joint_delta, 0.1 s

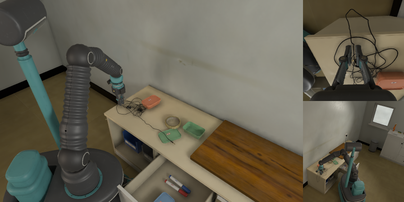R joints -74 28 106 0 46 120, 206 516 428, 0 0 -100, 71 71 0, 10. Torso joints 89. Camera 399 -596 1282, 0 79 -61, 100 -4 -4

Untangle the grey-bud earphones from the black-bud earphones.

R500508503500489500501
